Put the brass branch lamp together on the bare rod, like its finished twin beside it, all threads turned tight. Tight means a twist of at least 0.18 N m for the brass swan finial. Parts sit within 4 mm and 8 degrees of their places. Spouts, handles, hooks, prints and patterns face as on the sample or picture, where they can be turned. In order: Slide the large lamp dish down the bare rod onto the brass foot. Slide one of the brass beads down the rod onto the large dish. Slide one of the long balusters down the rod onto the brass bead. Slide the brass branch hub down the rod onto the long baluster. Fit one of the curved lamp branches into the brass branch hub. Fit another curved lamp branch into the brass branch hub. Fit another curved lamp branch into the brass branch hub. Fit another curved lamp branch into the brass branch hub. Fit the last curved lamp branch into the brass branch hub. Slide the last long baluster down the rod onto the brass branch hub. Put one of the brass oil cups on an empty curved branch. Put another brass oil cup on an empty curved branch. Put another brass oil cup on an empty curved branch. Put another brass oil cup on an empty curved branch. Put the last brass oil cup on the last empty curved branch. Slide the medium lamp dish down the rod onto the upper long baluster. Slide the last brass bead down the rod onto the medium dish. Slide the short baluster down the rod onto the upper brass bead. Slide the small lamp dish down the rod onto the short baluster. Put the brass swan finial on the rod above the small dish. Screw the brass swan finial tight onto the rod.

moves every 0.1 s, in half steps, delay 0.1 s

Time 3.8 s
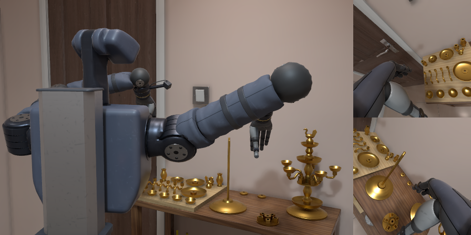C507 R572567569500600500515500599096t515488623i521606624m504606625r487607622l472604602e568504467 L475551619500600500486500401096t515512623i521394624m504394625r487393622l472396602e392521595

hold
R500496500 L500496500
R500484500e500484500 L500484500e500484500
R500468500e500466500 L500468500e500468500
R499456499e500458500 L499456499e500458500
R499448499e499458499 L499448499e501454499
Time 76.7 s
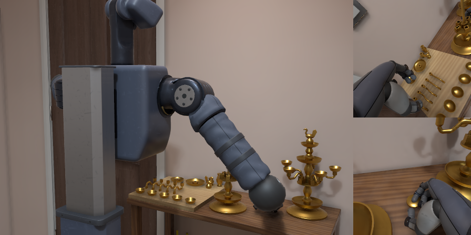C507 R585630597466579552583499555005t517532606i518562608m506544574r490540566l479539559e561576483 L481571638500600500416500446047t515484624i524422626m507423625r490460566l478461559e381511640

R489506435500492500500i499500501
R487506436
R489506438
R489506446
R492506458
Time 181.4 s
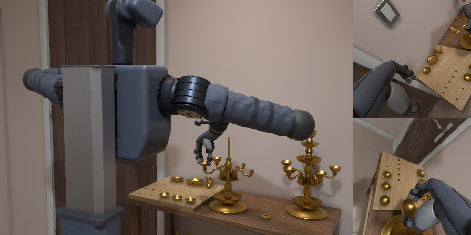C507 R530584602502600498449503586036t516520624i524572625m506571625r490543556l478542551e592537521 L458546650500600500416500446047t515484624i524422626m507423625r490460566l478461559e358505625

hold
hold
Rt500505500i499497500m500499500
Rt501500500i500499500m500499500
Rt500499500i500502500m500501500
Rt500497500i500503500m500503500
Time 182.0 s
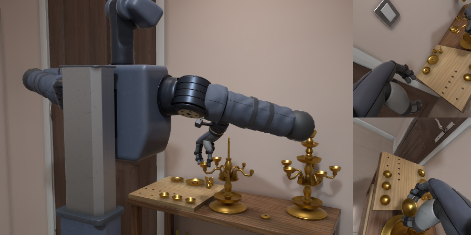C507 R530585602502600498448503586037t516519625i524572626m506571625r490543556l478542551e592538520 L458546650500600500416500446047t515484624i524422626m507423625r490460566l478461559e358505625

Rt500497500i500504500m500505500
Rt500494500i500508500m500508500r500499502l500499501
Rt499496500i500506500r500500504l501497503
Rr500499504l500499504
Rr500497504l500499503
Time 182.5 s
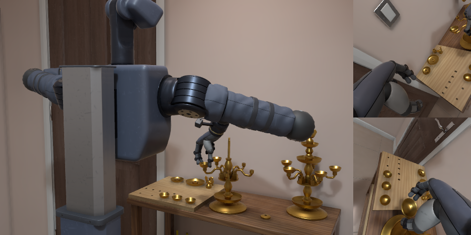C507 R530585602502600498448503586052t516513625i524580626m506580625r490543559l478540553e592538520 L458546650500600500416500446047t515484624i524422626m507423625r490460566l478461559e358505625

Rr500498504l501499505
R500494500r500499505
R500482500l501500504
R489474503500504500500
R469476506500508500500l500500501
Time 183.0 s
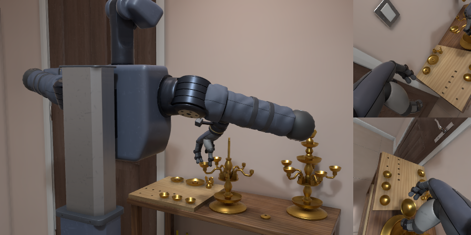C507 R530584602502600498448503586053t515513625i524581626m506581625r490540565l479539559e592537521 L458546650500600500416500446047t515484624i524422626m507423625r490460566l478461559e358505625

R442490515501516501500t500499500i500501500m500501500
R418508528501526501500
R407534537501534501500m500501500
R408564541503536500500e438570593
R419584541503534500500
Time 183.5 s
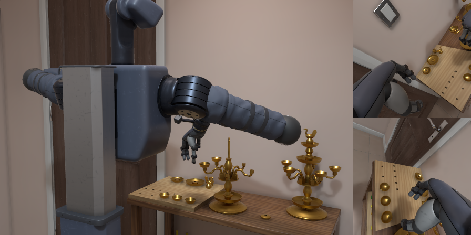C507 R513584608501600498466502594054t515512625i524581626m506581625r490540566l479539560e585545538 L458546650500600500416500446047t515484624i524422626m507423625r490460566l478461559e358505625

R428594538501532501500
R436596535501526501500
R446590531503520500500
R459572524503516500500t500499500i500501500m500501500e445544518
R473548516501510499500
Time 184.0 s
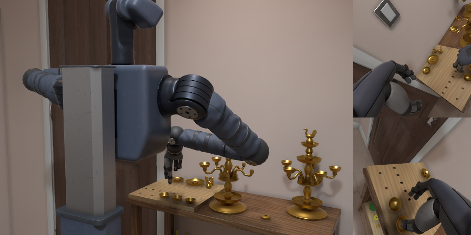C507 R493608618500600499492501600055t515512625i524581626m506582625r490540566l479539560e565565552 L458546650500600500416500446047t515484624i524422626m507423625r490460566l478461559e358505625

R486526508500506500500
R496512501500502500500
hold
hold
hold
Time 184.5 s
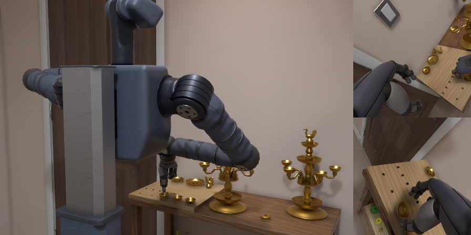C507 R489615620500600500497500600056t515511625i524582626m506582625r490540566l479539560e560569554 L458546650500600500416500446047t515484624i524422626m507423625r490460566l478461559e358505625

R501508501
R503518500
R501526499
R501530499
R499526499
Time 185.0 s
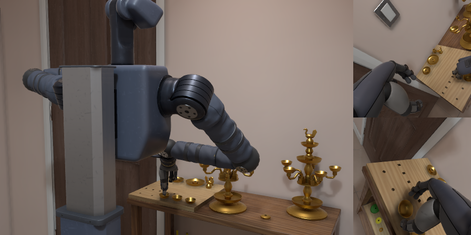C507 R490619621500600500497500600056t515511625i524582626m506582625r490540566l479539560e560570553 L458546650500600500416500446047t515484624i524422626m507423625r490460566l478461559e358505625

R500518500
R500508500
hold
hold
Rt500508500i500492500m500491500
Rt500502500i499499500m500499500
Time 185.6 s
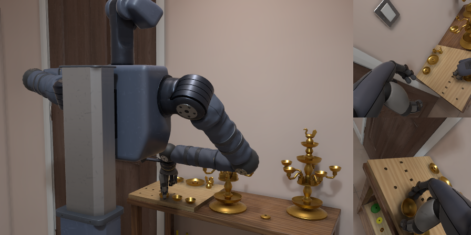C507 R490623621500600500497500600056t515511625i524582626m506582625r490540566l479539560e559571552 L458546650500600500416500446047t515484624i524422626m507423625r490460566l478461559e358505625

Rt500507499i499497499m500497499r500500499l500500498
Rt500504500i500494500m500495500r500500501l500501500
Rt500504500i500495500m500495500r500500501l500500501
Rt500504500i500495500m500495500l500500501
Rt500502500i500499500m500499500
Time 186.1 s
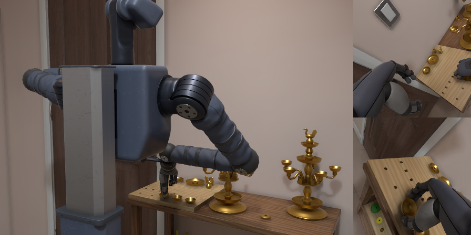C507 R490623621500600500497500600040t515519625i524574626m506574625r490540566l479539559e559571552 L458546650500600500416500446047t515484624i524422626m507423625r490460566l478461559e358505625

Rt500506499i500497499m500498499r500500498l500500498
Rt500508498i500496499m500497499r500500497l501500497
Rr500500497
Rt501508499i499495500m500496500r500500497l501501497
Rm500496499r500500497
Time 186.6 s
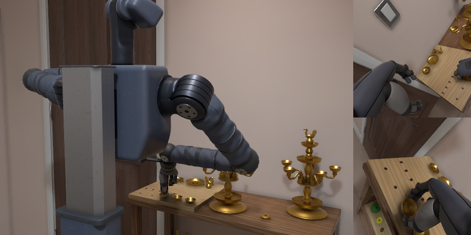C507 R490623621500600500497500600037t515521624i524573625m506573625r490540563l479539557e559571552 L458546650500600500416500446047t515484624i524422626m507423625r490460566l478461559e358505625

R499500499r500500497l500500498
Rr500500497l500500498
hold
R500494500i500495499r500501497l500501498
R500484500
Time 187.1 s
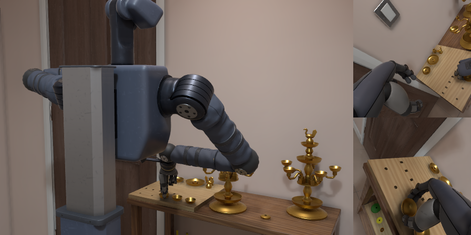C507 R490623620500600500497500600037t515521624i524573626m506572625r491540559l479540553e559572552 L458546650500600500416500446047t515484624i524422626m507423625r490460566l478461559e358505625

R506470500
R514462500i499496499r499501499l500501499e518480504
R531450500e533470501
R552436499500500503500e548460489
R572424499r500501499e558452479
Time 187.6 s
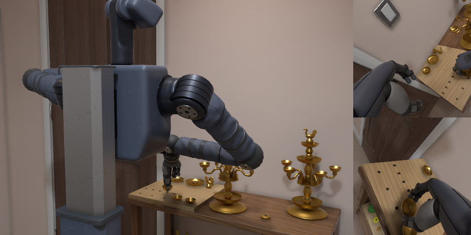C507 R494612620500600500497500600037t515520624i524572625m506572625r490542557l478541552e563567552 L458547650500600500416500446047t515484624i524422626m507423625r490460566l478461559e358505625

R583418499e564444473
R588416497e562438469
R588414497499500501500
R589416499
R592420502499500501500
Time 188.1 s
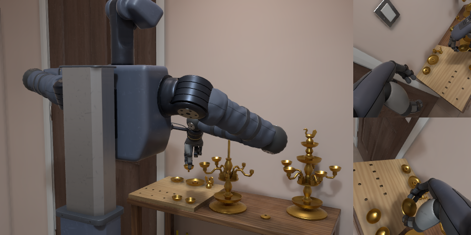C507 R520587620498600500497500600037t515520624i524572625m506572625r490542556l478542551e582549542 L458546650500600500416500446047t515484624i524422626m507423625r490460566l478461559e358505625

R596426503500500503500
R603436504500500503500
R610452503
R616470503499500501500
R616484500499500504500
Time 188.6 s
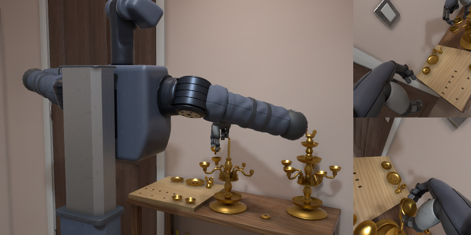C507 R546573621496600500497500600037t515520624i524572625m506572625r490542556l478542551e590538530 L458546650500600500416500446047t515484624i524422626m507423625r490460566l478461559e358505625

R612496496e511480455
R595506496e509484463
R569510496
R542510497
R518510499
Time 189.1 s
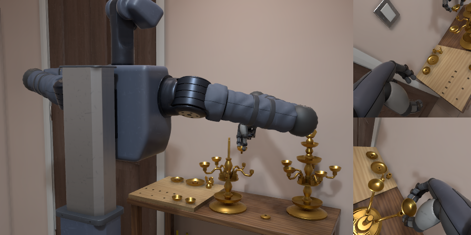C507 R571573620494600499497501600037t515520624i524572625m506572625r490542556l478542551e593533519 L459546650500600500416500446047t515484624i524422626m507423625r490460566l478461559e358505625

R504508499
R500504500
R500500500500502500500
hold
R500500500
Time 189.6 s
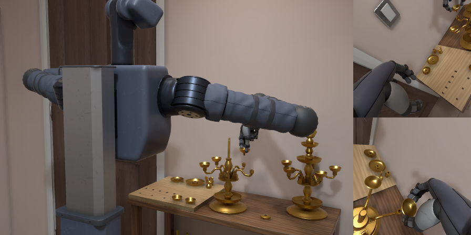C507 R572574620494600499498501600037t515520624i524572625m506572625r490542556l478542551e593534518 L458546650500600500416500446047t515484624i524422626m507423625r490460566l478461559e358505625

hold
hold
R499500501
hold
R500500500
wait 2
R500508500497500497500
R499518501497498494500
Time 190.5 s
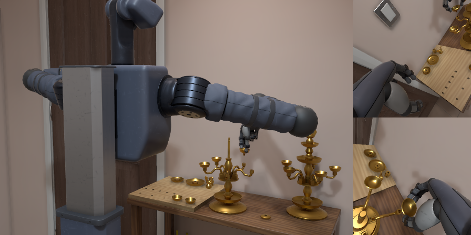C507 R572574620494600499498501600037t515520624i524572625m506572625r490542556l478542551e593534518 L458546650500600500416500446047t515484624i524422626m507423625r490460566l478461559e358505625

R499528501497498494500
R497534500497500494500
R499528499
R499518499
R500512500
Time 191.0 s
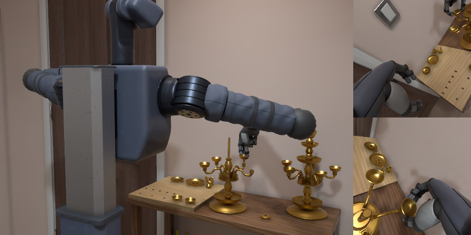C507 R572582620499600496497504600037t515520624i524572625m506572625r490542556l478542551e592536520 L458547650500600500416500446047t515484624i524422626m507423625r490460566l478461559e358505625

R500510500
R500506500
hold
hold
R499504499
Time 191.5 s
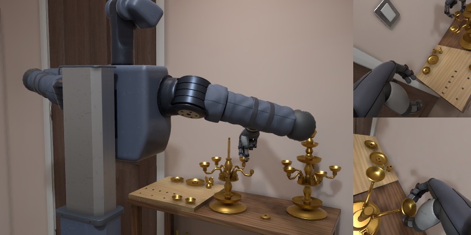C507 R572584620499600497497503600037t515520624i524572625m506572625r490542556l478542551e592537519 L458546650500600500416500446047t515484624i524422626m507423625r490460566l478461559e358505625

R499510499
R500508500
hold
hold
Rt501506499i500497499m500498500
